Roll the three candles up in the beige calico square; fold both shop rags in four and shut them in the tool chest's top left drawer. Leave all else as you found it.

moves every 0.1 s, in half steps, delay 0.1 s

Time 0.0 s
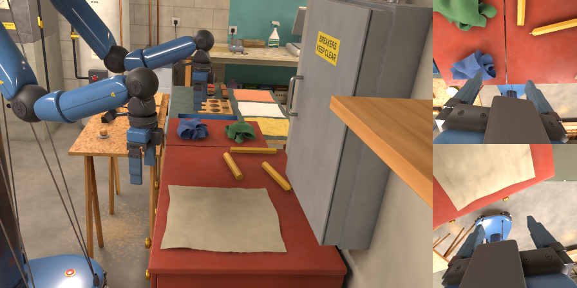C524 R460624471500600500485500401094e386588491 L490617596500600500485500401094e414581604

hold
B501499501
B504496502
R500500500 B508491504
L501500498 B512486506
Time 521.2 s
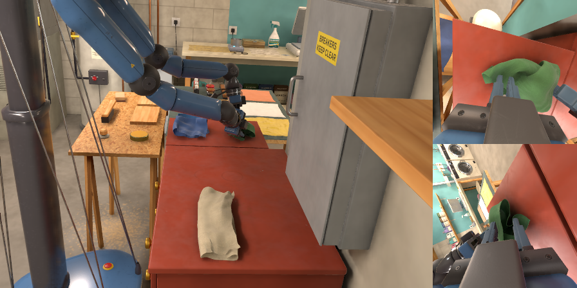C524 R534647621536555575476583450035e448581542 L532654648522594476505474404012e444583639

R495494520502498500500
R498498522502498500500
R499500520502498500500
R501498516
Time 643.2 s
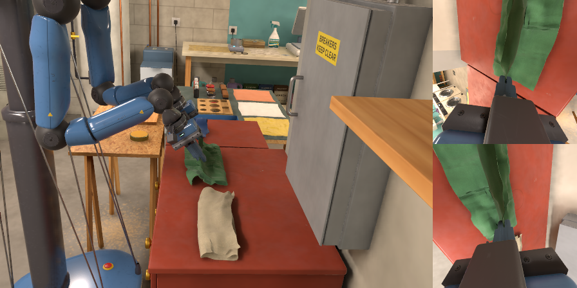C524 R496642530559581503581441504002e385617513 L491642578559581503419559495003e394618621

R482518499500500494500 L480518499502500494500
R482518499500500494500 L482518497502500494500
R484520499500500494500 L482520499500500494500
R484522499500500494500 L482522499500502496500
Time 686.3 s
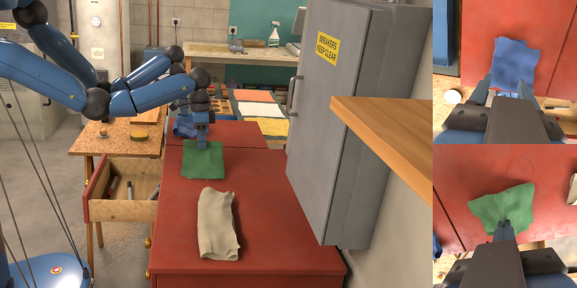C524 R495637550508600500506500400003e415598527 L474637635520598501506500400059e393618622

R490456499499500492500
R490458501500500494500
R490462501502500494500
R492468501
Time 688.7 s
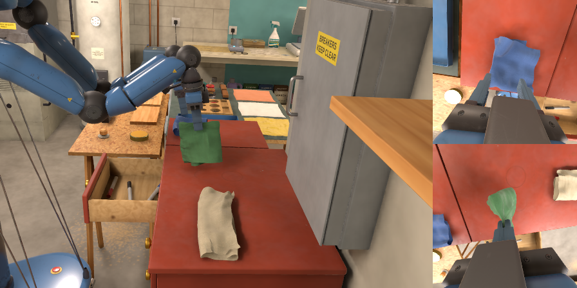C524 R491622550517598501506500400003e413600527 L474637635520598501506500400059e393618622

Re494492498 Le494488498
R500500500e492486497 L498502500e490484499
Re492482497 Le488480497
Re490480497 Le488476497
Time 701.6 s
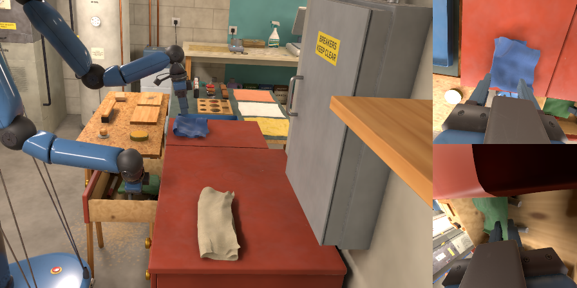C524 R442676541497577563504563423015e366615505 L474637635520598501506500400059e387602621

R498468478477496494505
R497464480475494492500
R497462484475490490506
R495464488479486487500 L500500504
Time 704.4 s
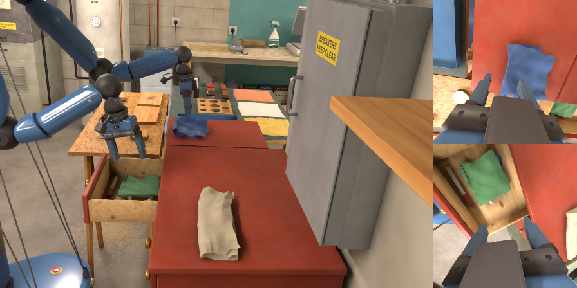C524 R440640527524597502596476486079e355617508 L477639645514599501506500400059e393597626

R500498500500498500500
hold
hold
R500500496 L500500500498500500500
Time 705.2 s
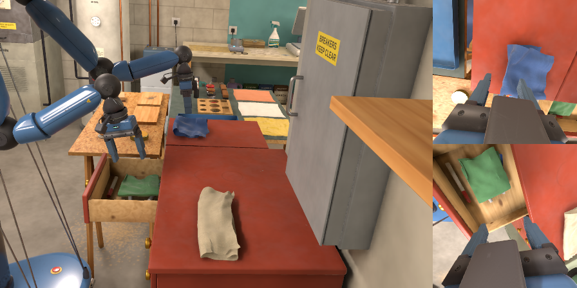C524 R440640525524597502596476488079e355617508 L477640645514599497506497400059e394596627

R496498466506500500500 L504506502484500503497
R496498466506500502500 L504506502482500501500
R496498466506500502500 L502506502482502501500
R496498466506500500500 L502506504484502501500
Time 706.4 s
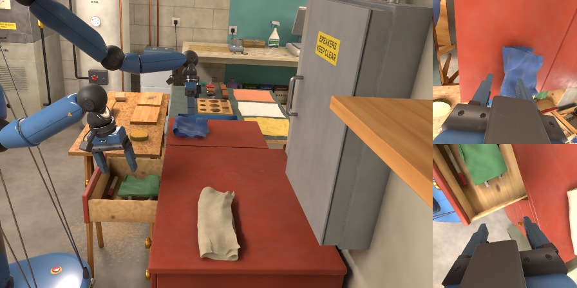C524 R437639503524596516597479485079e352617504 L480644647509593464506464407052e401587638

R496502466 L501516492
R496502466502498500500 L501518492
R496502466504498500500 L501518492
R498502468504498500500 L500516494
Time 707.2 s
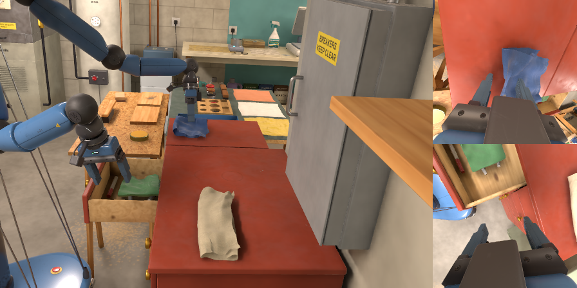C524 R436640489524595521597479486079e353617501 L481652644509593463506463407052e402586637

hold
L500500500
hold
hold
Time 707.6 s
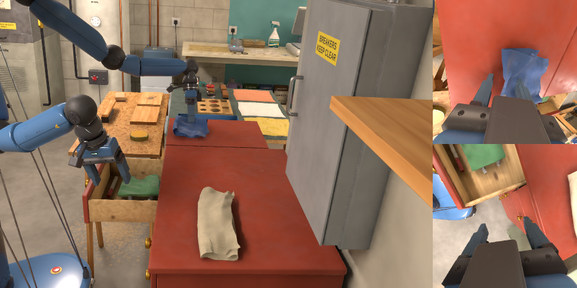C524 R436640489523595521597479486079e353617501 L481652643509593463506463407049e402586637

hold
L498498500500500500460
L498498500500500500460
L500500500500500500460
hold
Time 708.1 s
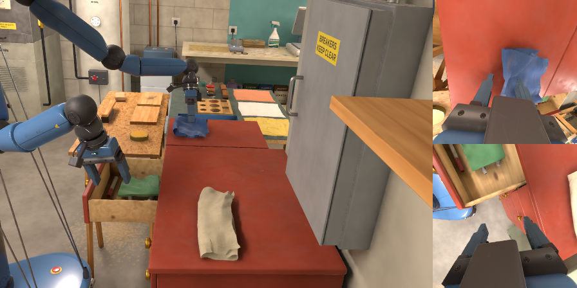C524 R436640489523595521597479486079e353617501 L481652643509593463506463407046e402586637

L500500500500500500462
hold
hold
hold
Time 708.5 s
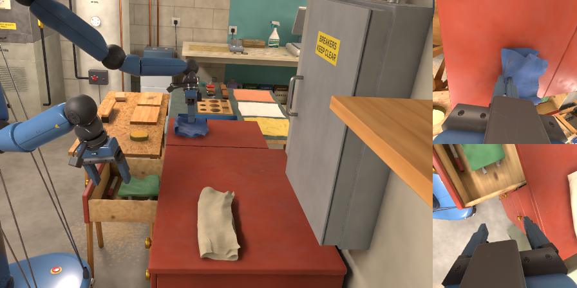C524 R436640489523595521597479486079e353617501 L481652643509593463506463407003e402586637

hold
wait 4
L500494498
L500488496502500498500
L500480496504500498500
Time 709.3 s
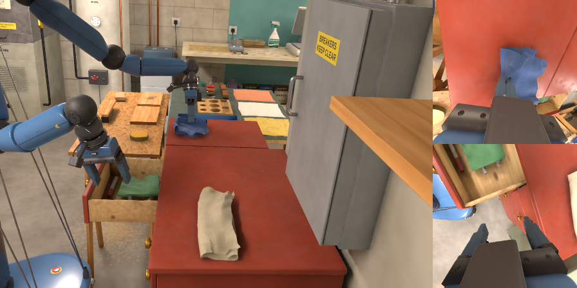C524 R436640489523595521597479486079e353617501 L481651643509593464506463407003e401587637

L498474494504500498500
L499466490506500498500
L499462488508498497500
L499458490508498495500
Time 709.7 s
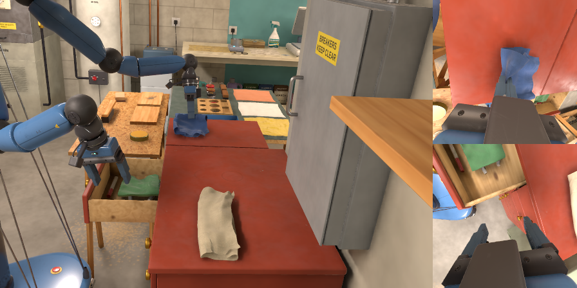C524 R436640489523595521597479486079e353617501 L481645642511594468505467406003e399590634

L497460490508498495500
L497462488508500497500
L495462486506500498500
L495462484506498496500
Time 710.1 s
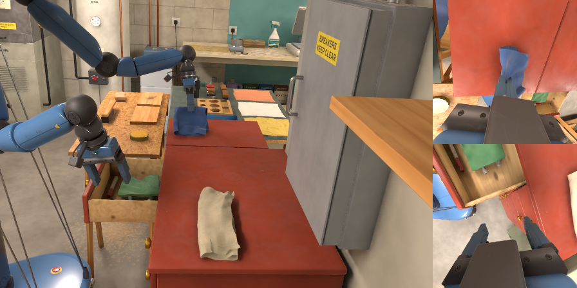C524 R436640489523595521597479486079e353617501 L480636639514595473505473404003e396593631

L495462484506498494500
L493462482506498494500
L493464482506498496500
L495468484504500496500
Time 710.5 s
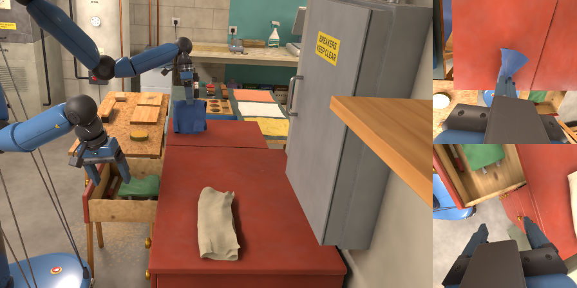C524 R436640489523595521597479486079e353617501 L479629636518596477506476403003e395595629

L495472486504500496500
L495480490
L498488494502500498500
hold
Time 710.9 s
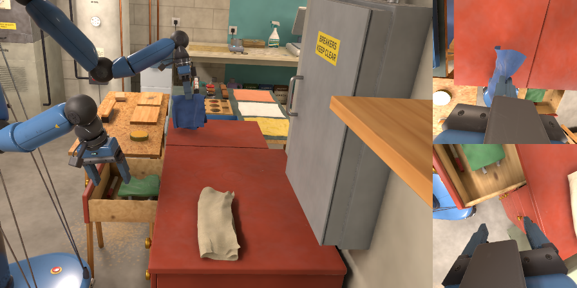C524 R436640489523595521597479486079e353617501 L478622633521596480506479402003e394597627

hold
hold
hold
L500498500
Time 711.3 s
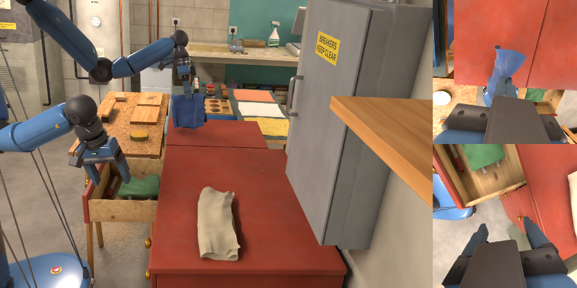C524 R436640489523595521597479486079e353617501 L478622633522596481505479402003e394597627

hold
hold
hold
hold
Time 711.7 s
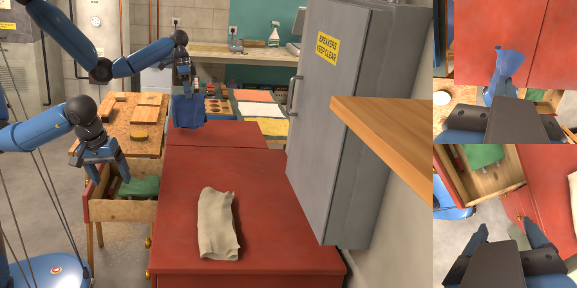C524 R436640489523595521597479486079e353617501 L478622633522596481505479402003e394597627

hold
hold
hold
L496500494
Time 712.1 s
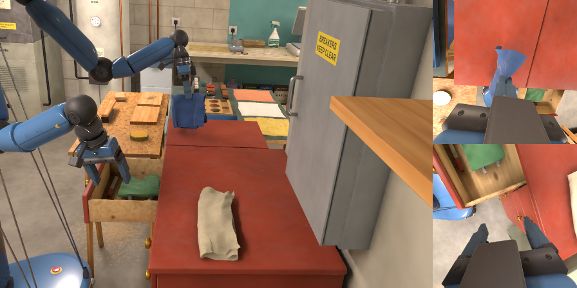C524 R436640489523595521597479486079e353617501 L478622633522596481505479402003e394597627

L493500484
L488498471500498498500
L483496459500498496500
L478498447500500494500
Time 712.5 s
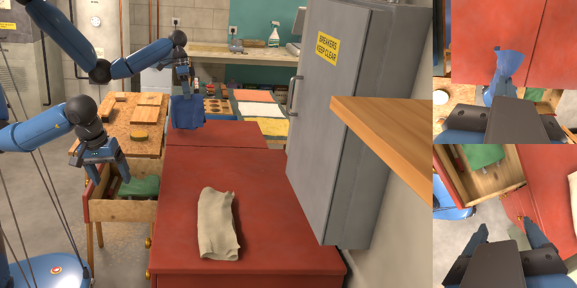C524 R436640489523595521597479486079e353617501 L477622629523595481506479402003e392598625

L476498442500500494500
L474498440500498494500
L476498442502498496500
L476500442502500496500
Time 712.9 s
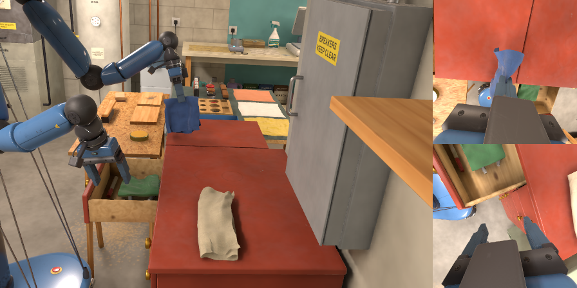C524 R436640489523595521597479486079e353617501 L471622616528594481506479402003e384604617

L476498440500500494500
L474498440500498494500
L474498440500498496500
L474500440498500496500
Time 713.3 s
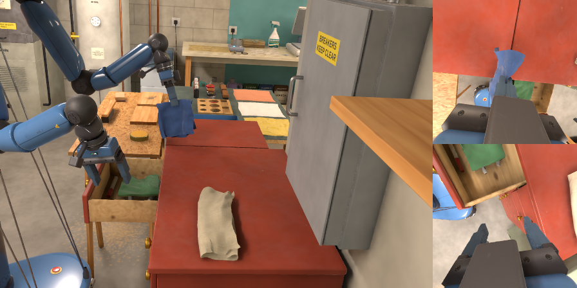C524 R436640489523595521597479486079e353617501 L466621604531593482506479402003e379607613

L474500442498500496500
L472502442
L472504440498500498500
L472506440496500498500
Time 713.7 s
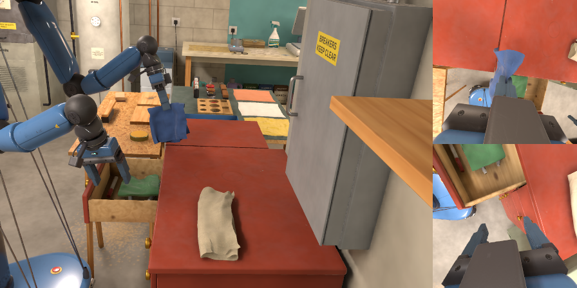C524 R436640489523595521597479486079e353617501 L459622589534592481506478403003e372611608

L472504442
L472504442496500500500
L472504440
L472506440496500500500
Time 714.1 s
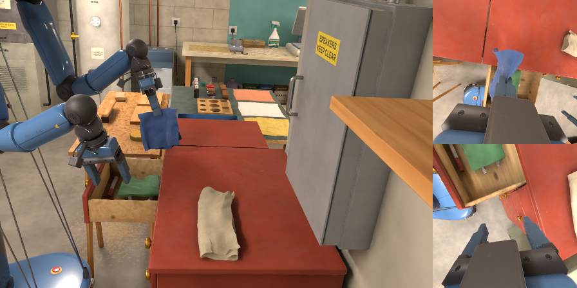C524 R436640489523595521597479486079e353617501 L454623577534592479506476403003e368612605

L472506440
L470504440496502498500
L470504442
L472504442496500498500
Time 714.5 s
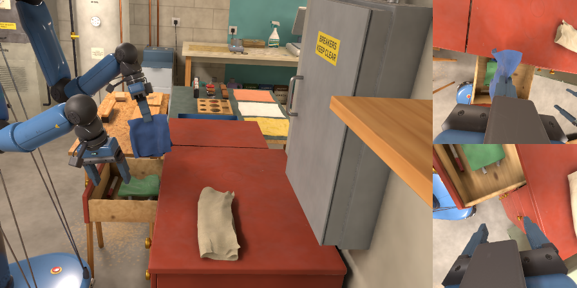C524 R436640489523595521597479486079e353617501 L447624564535591477505474404003e364613602

L472504440
L474508442496500502500
L476514444494502504500
L482522443492502505500
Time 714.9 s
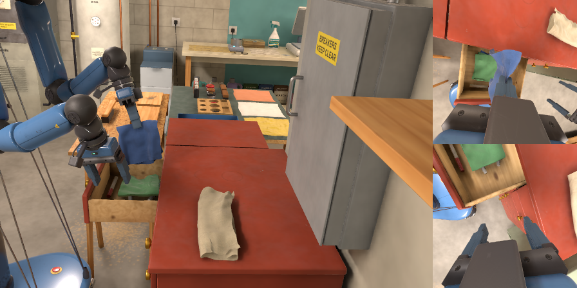C524 R436640489523595521597479486079e353617501 L440626549534590474506471405003e361613599

L484530443490504507500
L488536445491504511500
L492538448489504511500
L497542454487506513500
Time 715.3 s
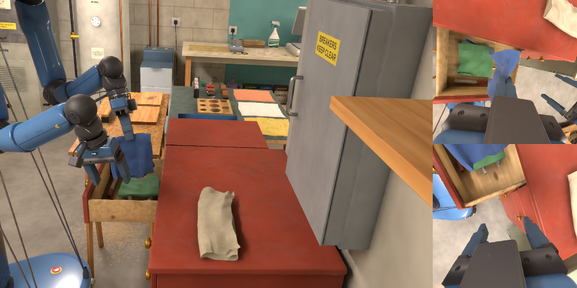C524 R436640489523595521597479486079e353617501 L437632538529591469505466406003e361613597

L499546460489506513500
L506550469489506513500
L512552475487508515500
L515550481487506513500
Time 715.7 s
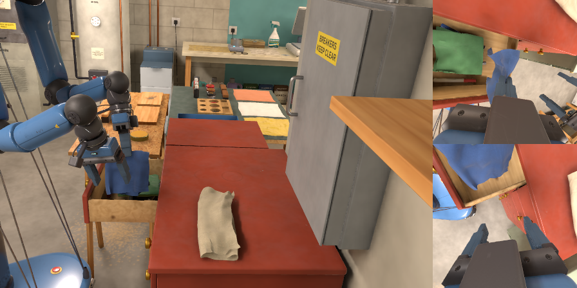C524 R436640489523595521597479486079e353617501 L438644529517590459505458410003e364612595

L513542487489506511500
L509528491492504507500
L506518496496502504500
L502508498
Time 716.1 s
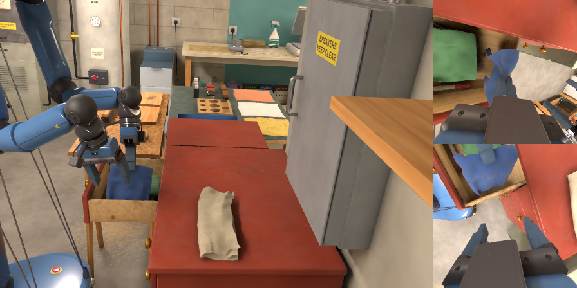C524 R436640489523595521597479486079e353617501 L441652526509587452505452413003e368610594

hold
hold
hold
hold
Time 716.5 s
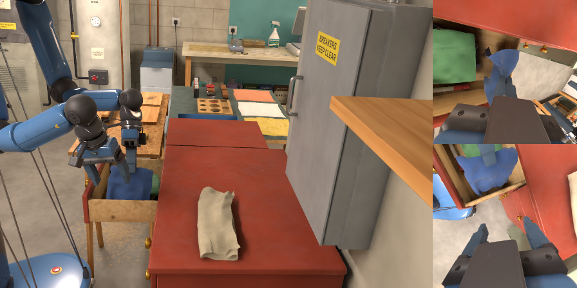C524 R436640489523595521597479486079e353617501 L441653526508587452505452413003e368610594

hold
L500500498
L501500492498500500500
L501502486
L501502482498502502500
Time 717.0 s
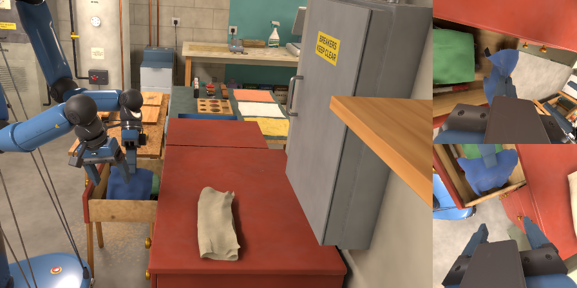C524 R436640489523595521597479486079e353617501 L441653524508587451505451413003e368610594

L502502478
L504504474498500502500
L502508476496500500500
L501512480496502500500
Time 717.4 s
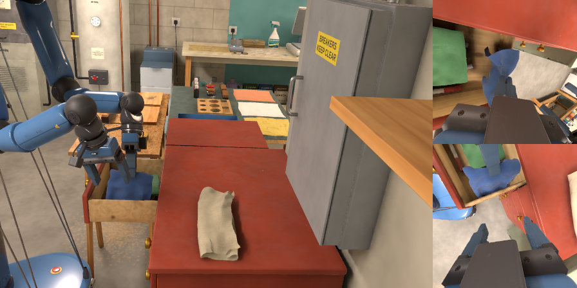C524 R436640489523595521597479486079e353617501 L442654519506586450505450414003e371608591

L501514486496502502500
L501514492496500502500
L502512496496500500500
L500508498
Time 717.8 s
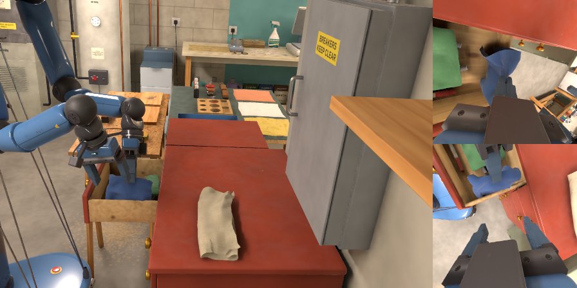C524 R436640489523595521597479486079e353617501 L442658516505585448505448415003e372608590

L500502498498500500500
hold
L500500500
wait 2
L498500504
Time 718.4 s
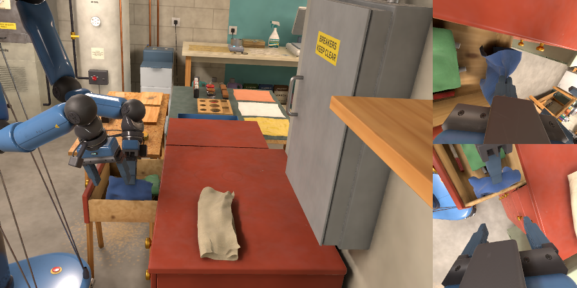C524 R436640489523595521597479486079e353617501 L442658516505585447505447415003e372608590

L499500508
L499502516498500500500
L498502522496502500500
L498504528494502500500
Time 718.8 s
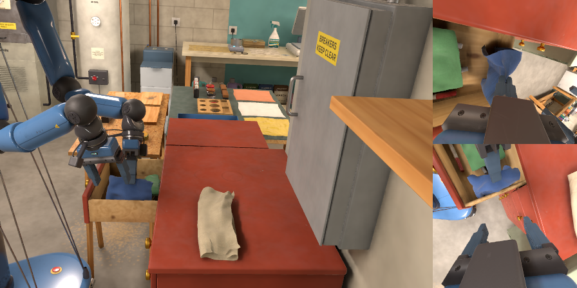C524 R436640489523595521597479486079e353617501 L442658518505584447505446416003e371608591

L498506532
L498506532496500502500
L498506532494500502500
L496508532494500500500
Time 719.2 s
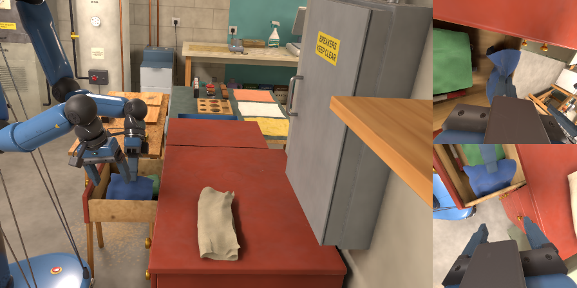C524 R436640489523595521597479486079e353617501 L441660526503582443505443418003e368610597

L498510532494500500500
L498512530494500500500
L498512530494500498500
L498514530494500498500
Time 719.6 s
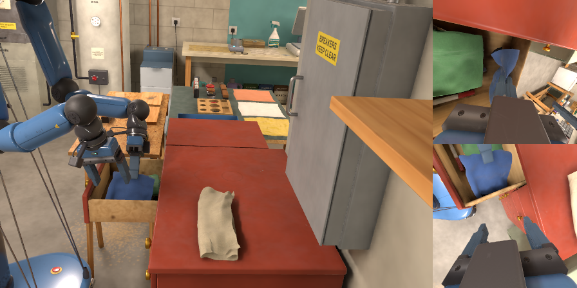C524 R436640489523595521597479486079e353617501 L441662532503580439505439421003e366612601

L498514528494500500500
L498516528494500500500
L498518526494500498500
L498518526492500499500
